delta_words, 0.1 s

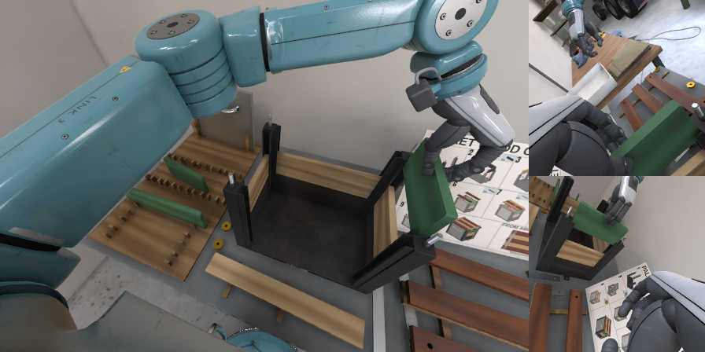R 572 219 31, 0 100 0, -49 0 87, 19, tips 17 23 106, 17 71 107, 6 44 74. L 286 237 219, 2 100 -1, -94 2 35, 9, tips 15 -36 124, 23 -60 125, 7 -60 125. Base. Head 20 49. Camera 558, 0 75 66, 100 0 0

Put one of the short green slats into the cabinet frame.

R right 0 open 1t500500500i500500500m500500500 L down 33 close 9t501483494i499509497m499509496 B500500500 E499500
